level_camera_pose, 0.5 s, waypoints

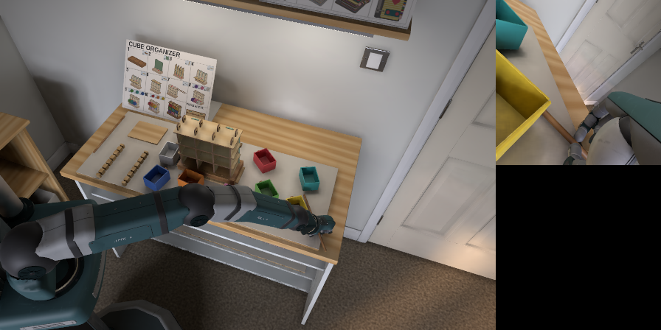R 281 1099 622, 5 100 6, 95 -6 30, 0, tips 18 34 106, 19 54 108, 7 44 68. Base. Camera 1108, 2 76 65, 100 -3 0
R570775406505600506595494530000t500500500i500500500m500500500 B500500500

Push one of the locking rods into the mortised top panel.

R570770406505600506595493530008t499497500i499509500m500499506
